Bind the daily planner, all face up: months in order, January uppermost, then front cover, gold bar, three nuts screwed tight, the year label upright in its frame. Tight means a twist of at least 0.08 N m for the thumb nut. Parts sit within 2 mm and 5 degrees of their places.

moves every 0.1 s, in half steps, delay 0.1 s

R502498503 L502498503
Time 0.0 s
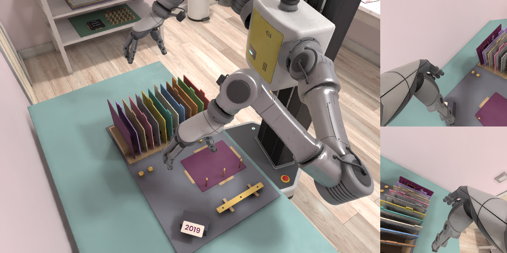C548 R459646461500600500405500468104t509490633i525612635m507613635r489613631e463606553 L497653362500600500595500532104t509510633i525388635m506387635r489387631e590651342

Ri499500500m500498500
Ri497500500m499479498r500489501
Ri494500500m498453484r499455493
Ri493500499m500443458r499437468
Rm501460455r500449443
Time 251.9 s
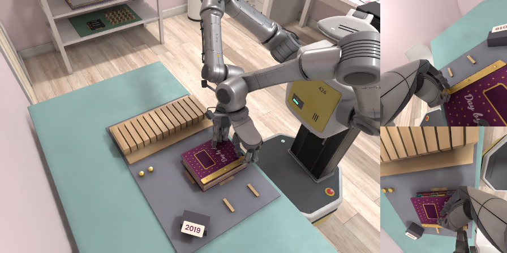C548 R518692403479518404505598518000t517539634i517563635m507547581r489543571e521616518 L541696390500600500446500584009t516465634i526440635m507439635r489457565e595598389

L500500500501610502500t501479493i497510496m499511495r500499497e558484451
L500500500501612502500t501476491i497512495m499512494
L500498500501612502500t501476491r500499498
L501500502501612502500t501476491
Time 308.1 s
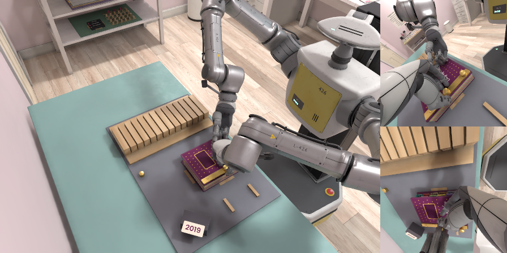C548 R518692403479518404504598518000t517539634i517563635m507547580r489543571e522615519 L526696381502600499538499408026t515473634i526431635m506431635r489455564e614637333

Rm500503503 L501496502500412503500t500498500r500500504e549424527
L501498502500418503500t500497500r500500503
L500498503500422503500
L501498502500422503500
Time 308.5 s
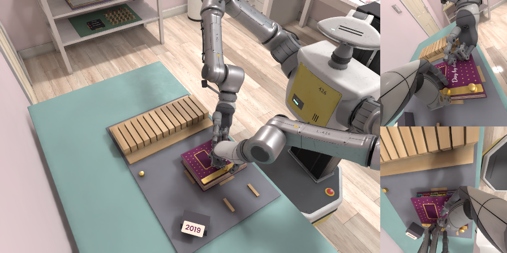C548 R518692403479518404504598518000t517539634i517563635m507547580r489543571e521616519 L526696381501600500587499450027t515472634i526429635m506428635r489456570e625621338

L501498502500420503500e496478518
L501498502500416503500
L500500500498410501500
L501500502498402501500
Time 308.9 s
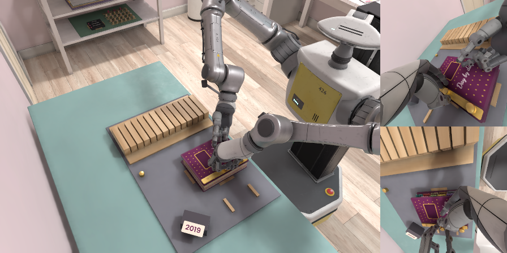C548 R518692403479518404504598518000t517539634i517563635m507547580r489543571e521615519 L526696381501600501600499508026t515470634i526429635m506428635r489456571e625614343

L500498503498394501500e430462570
L500498500497390500500
L502498499496388498500e416462602
L502498499496386498500
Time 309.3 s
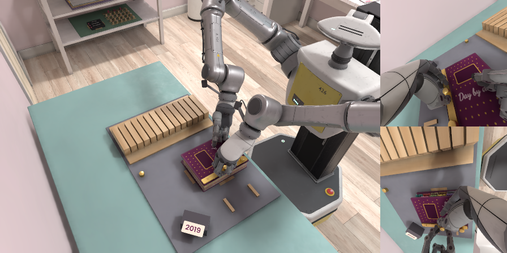C548 R518692403479518404504598518000t517539634i517563635m507547580r489543571e521615519 L526696381500600502567499574026t515470634i526429635m506428635r489456571e613607355

L501498502496386498500
L502500503498386497500e418502588
L504500502499384498500
L504500502499388498500e430520574
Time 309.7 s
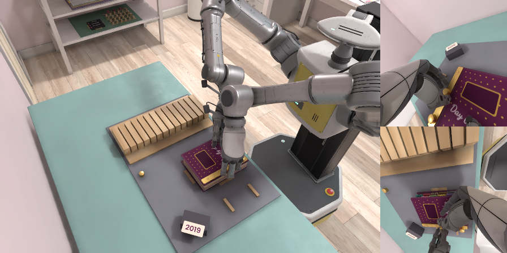C548 R518692403479518404504598518000t517539634i517563635m507547580r489543571e521615519 L526696380499600501490499599026t515470634i526429635m506428635r489456571e597604374

L503502500498404497500
Rm499503503 L500498503498426497500
L501500502499458498500
hold
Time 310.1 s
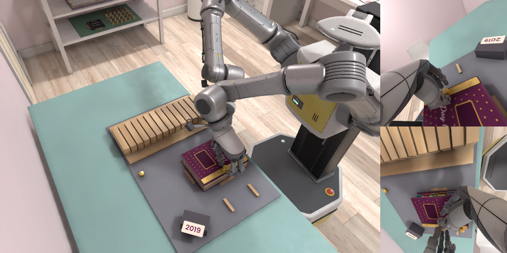C548 R518692403479518404505598517000t517539634i517563635m507547580r489543571e522615518 L526696381500600500428500569026t515470634i526429635m506428635r489456571e586608385

hold
L502498499502500499500
hold
hold
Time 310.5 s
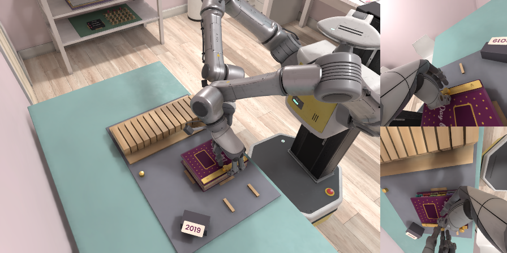C548 R518692403479518404505598517000t517539634i517563635m506547580r489543571e522615519 L526696381500600500424500565026t515470634i526429635m506428635r489456571e585609386

Lt500499500i500502500m500502500
Lt501496500i500505500m500505500
Lm500505500
Rm500502503 Lt501496500i500505500m500505500
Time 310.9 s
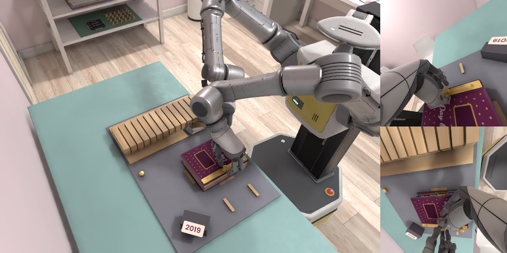C548 R518692403479518404505598517000t517539634i517563635m506547580r489543571e522615519 L526696381500600500424500564020t516468634i526432635m506431636r489456571e585609385

Lt501497500i500505500m500505500
Lt500501500i500505500m500505500
Lt500502500i499506500m500506500
Li499506500m500506500
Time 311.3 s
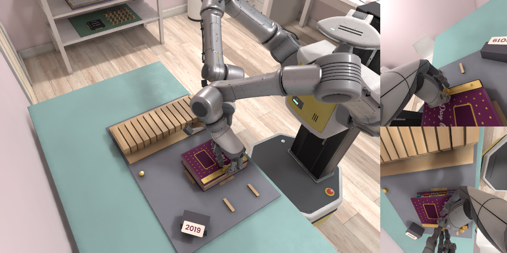C548 R518692403479518404504598518000t517539634i517563635m507547581r489543571e522615519 L526696381500600500424500565014t516467634i526438636m506437636r489456571e585609385

Lt500498500i499501499m500501499
Lt501489498i499505498m500504497r500500499
Rm500503502 Lt502479494i498509496m500508495r500500497
Lt502475491i497513495m499512494
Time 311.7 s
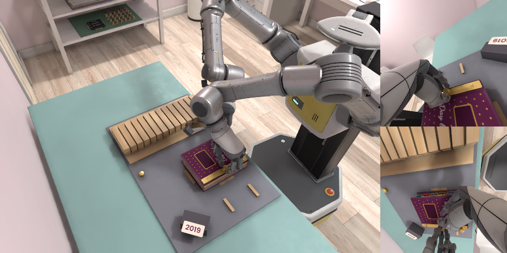C548 R518692403479518404504598518000t517539634i517563635m507547581r489543571e522615519 L526696381500600500424500564010t516466634i526439636m507439635r489456570e585609385

L500498500500504500500t502477491r500500497
L502498499500522500500t502476491i497514494m499513494r500500497
L502498499498548501500t502477491i498515494m500512494r500500497
L502498499498578501500t502477491r500499497e534476483
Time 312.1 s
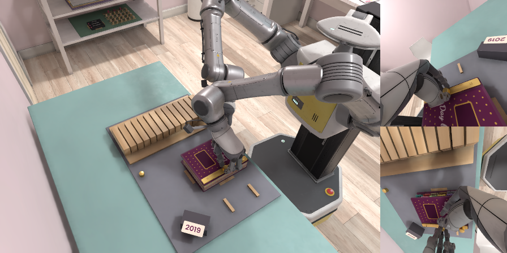C548 R518692403479518404504598518000t517539634i517563635m507547580r489543571e522615519 L526696381500600500431500573008t516464634i525440635m505441635r489456566e586608385

Rm499503503 L500498497500600500500t502477491r500499497
L499498498501608502500t502476491i496513495r500499497
L500498500501612502500t502476491i496512495m500511495r500499497e567484432
L500498500501612502500t502476491
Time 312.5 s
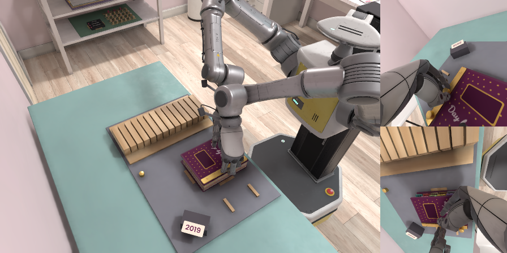C548 R518692403479518404504598517000t517539634i517563635m506547580r489543571e522615519 L526696380500600500497500600007t516464634i527441635m506441635r489455562e595603378

L501498502501612502500t501476491r500499499
L501498502503612500500t501476491r500499499e577526401
L501498502503610500500t501476491
L501498504501606502500t501476491i496514494e572544412
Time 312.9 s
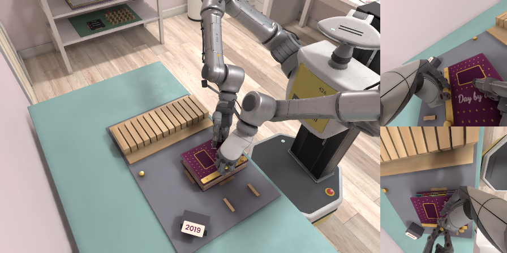C548 R518692403479518404504598518000t517539634i517563635m506547580r489543571e521615519 L526696381501600499571500570008t516464634i527440635m506441635r489454560e611604360

Rm500502503 L501498504501602502500t501477491
L502498503503596500500t501477491e549532448
L502498503504588499500t501477491
L502498503503582500500t501477492
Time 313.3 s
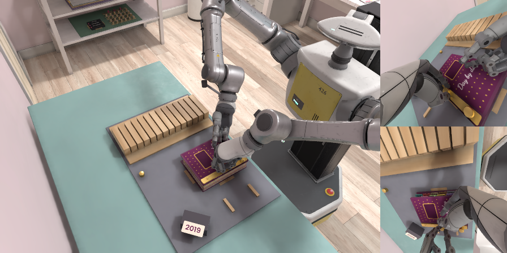C548 R518692403479519404504598518000t517539634i517563635m507547580r489543571e521615519 L526696381501600499600499504008t516464634i526440636m506441635r489454560e624612345

L501498504503578500500t501477492e505538469
L501498504503576500500t501477492
L502498503503576500500t501476491m500510495
L503498505502580499500t500480493i497515494m500507496
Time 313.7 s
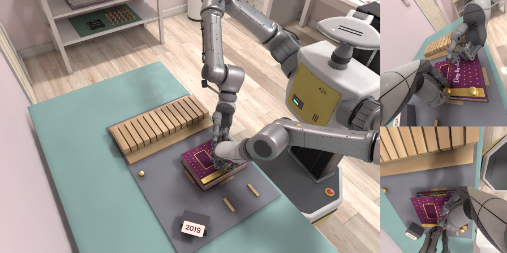C548 R518692403479518404504598518000t517539634i517563635m507547580r489543571e522615519 L525697381500600499586500450007t516464634i526439636m506443635r489454560e626619339

Rm500503502 L503496505502586499500t501477491i496516493
L505496507502596499500t501476491i496517493e434572486
L505496507502600499500t500477491e419560504
L506496508500588497500t500478491e420546515
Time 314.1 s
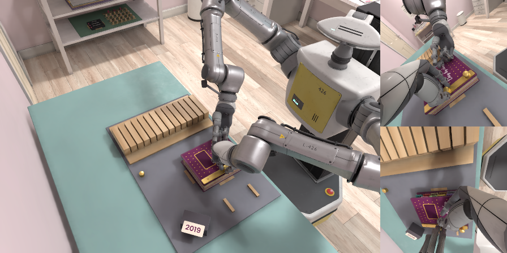C548 R518692403479519404505598518000t517539634i517563635m507547580r489543571e522615519 L525697381499600500538500407005t516463634i527438636m506446633r489454560e618635332

L507496507500570497500t500477491i495520492m500501499e434532520
Rm499503503 L510496503498542497500t500476491i495518493m500497502e457518516
Rm499503504 L511498502498518497500t502475491i496517494m500502499
Lt502476491m500503498
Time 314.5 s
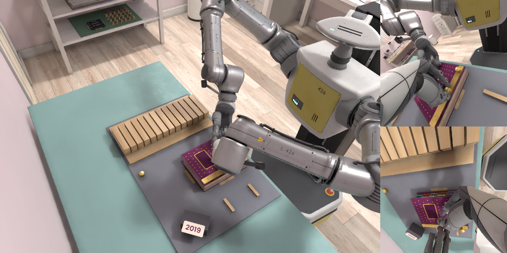C548 R518692403479518404505598518000t517539634i517563635m507547580r489543571e522615519 L525696381498600501497500400004t516464634i527438636m506449631r489454560e606642335

Lt502476491
Lt502481494i497511496m500502499
Lt500493498i499503499m500501500
Rm500503503 Lt500500499i500499500m500499501
Lt500500499
Li500499500m500497501
Lt500499500i500499500
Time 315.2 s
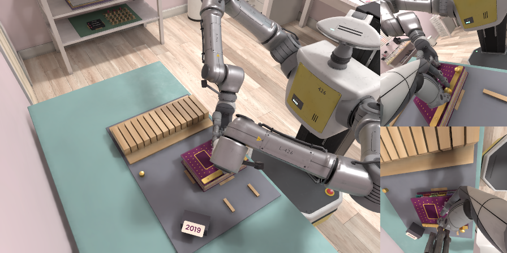C548 R518692403479518404504598518000t517539634i517563635m507547580r489543571e522615519 L525696381499600501496501400008t516467634i527437637m505450630r489454560e605642335

Lt500501500i500497500m500494501
Lt499505500i499492499m501485503r500501503
Lt499509500i499490499m501475504r500501506
Lm502471505r500501506
Lt500502500m502480504r500501506
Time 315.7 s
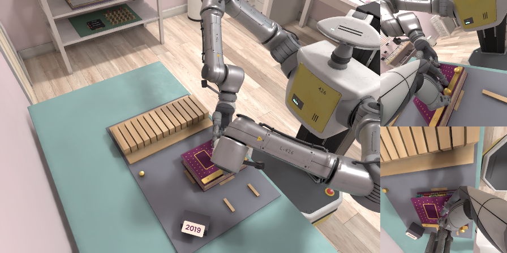C548 R518692403479518404504598518000t517539634i517563635m507547580r489543571e522615519 L526696381500600501496500400028t515474634i526428636m506432633r489455564e605642335

Lt500498500m500498501r500501505
Lm500505501r500501504
L500496500t500498500m499506500r500501502
L498488501500498500500m500503500
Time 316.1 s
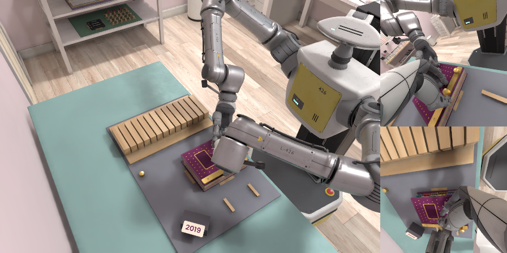C548 R518692403479518404504598518000t517539634i517563635m507547580r489543571e522615519 L526696381500600500496500400032t515473634i526426636m507424635r489456571e605642335

L491478501500492500500
L480468500500482500500
L452468498500458500500
L424476497500436500500e483474522
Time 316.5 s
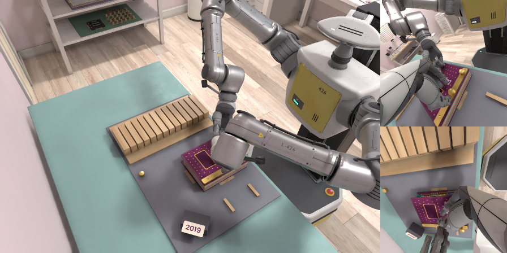C548 R518692403479518404504598518000t517539634i517563635m507547580r489543571e522615519 L523691381500600500506500400031t515473634i526426636m507426635r489457571e605641336

L404486497500420500500e479466530
L396490498498410501500e477460536
L393496498498406501500e471456545
L392500496498406504500e461450560
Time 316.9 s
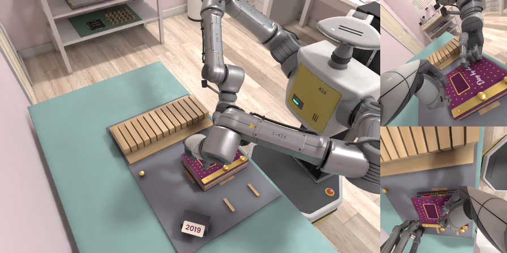C548 R518692403479518404504598518000t517539634i517563635m507547580r489543571e522615519 L502689380502600500561499421031t515473634i526426636m507426635r489457571e601634342

L392506496498406504500e450444582
L394508497498406504500e438444606
L396508496498408504500e427454626
L399512496495412503500
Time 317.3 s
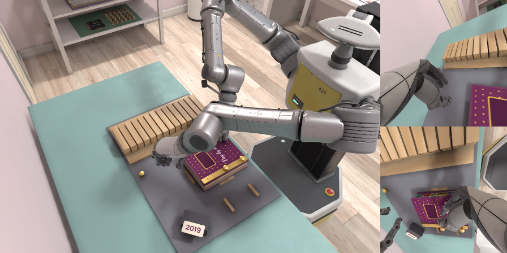C548 R518692403479518404504598518000t517539634i517563635m507547580r489543571e522615519 L479690380502600502597498478031t515473634i526426636m507426635r489457571e590623358

L412524497495426503500
L429536497496442505500
L453536496496462505500e450542548
L474528499495478503500e469538515
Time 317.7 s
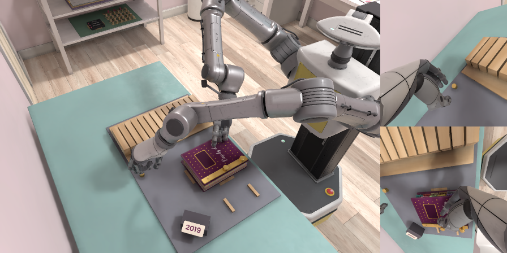C548 R518692403479518404505598517000t517539634i517563635m507547580r489543571e522615518 L462696379501600501596499526031t515473634i526426636m507426635r489457571e575624382

L490516497e484526502
hold
L502500499
Rm499503502
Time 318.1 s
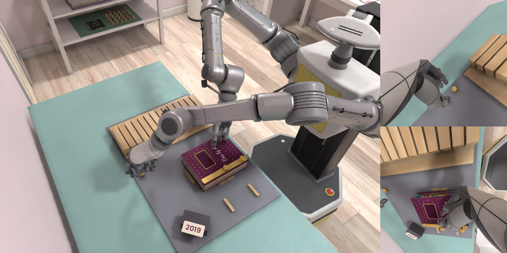C548 R518692403479518404504598518000t517539634i517563635m507547580r489543571e522615519 L460699379500600500595500532031t515473634i526426636m507426635r489457571e571628384

hold
hold
L498504504
Rm500503503 L494512509
L490522514
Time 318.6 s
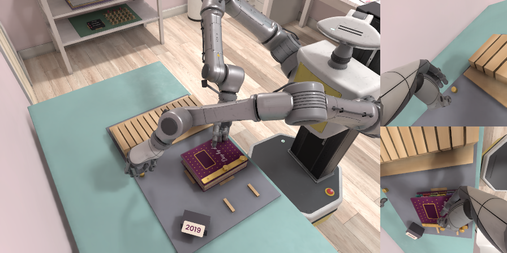C548 R518692403479518404504598517000t517539634i517563635m506547580r489543571e522615519 L459700379500600500595500532031t515473634i526426636m507426635r489457571e571628384

L489528515
L491528511
L496526505
Rm500503504 L501522502
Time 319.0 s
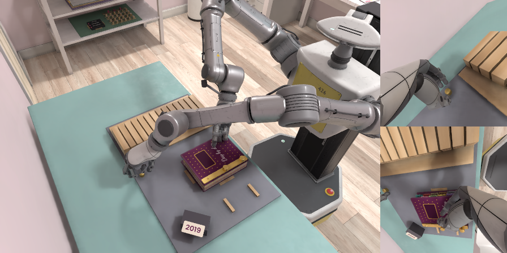C548 R518692403479518404504598518000t517539634i517563635m506547580r489543571e522615519 L457705382500600500595500532031t515473634i526426636m507426635r489457571e568632386

L502516499
Rm500502504
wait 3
Rm499503502 Lt500498500i500504500m500503500
Lt501496500i500505500m500505500
